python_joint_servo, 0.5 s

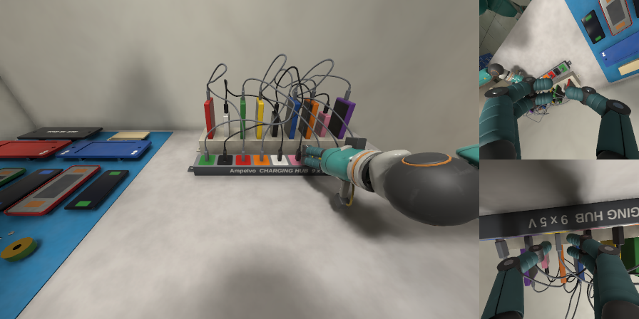R joints 60 56 -88 114 -17 -70 23, 540 -193 53, 93 2 -37, 0 100 6, 23, tips 0 -20 145, 12 19 146, -12 20 147. L joints 93 66 -49 90 110 -103 -78, 468 204 367, 1 -27 -96, 64 74 -20, 16, tips 0 17 129, 12 -16 130, -12 -16 130. Torso joints 482. Base. Head 0 33. Camera 197 0 258, 84 0 -54, 0 -100 0
right.servo_j([1.047, 0.980, -1.537, 1.989, -0.291, -1.224, 0.395])
right.gripper.move(0.023)
right.move_thumb(0.000, -0.020, 0.145)
right.move_index(0.012, 0.019, 0.146)
right.move_middle(-0.012, 0.020, 0.147)
left.servo_j([1.621, 1.159, -0.850, 1.574, 1.927, -1.800, -1.360])
left.gripper.move(0.016)
left.move_thumb(0.000, 0.017, 0.129)
left.move_index(0.012, -0.016, 0.130)
left.move_middle(-0.012, -0.016, 0.130)
torso.move(0.482)
base.move(0.000, 0.000, 0.000)
head.move(-0.001, 0.576)

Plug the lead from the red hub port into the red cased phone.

right.servo_j([1.027, 1.061, -1.537, 2.134, -0.273, -1.281, 0.361])
right.move_thumb(0.000, -0.021, 0.146)
right.move_index(0.012, 0.020, 0.146)
left.gripper.move(0.017)
left.move_thumb(0.000, 0.017, 0.130)
head.move(-0.002, 0.575)
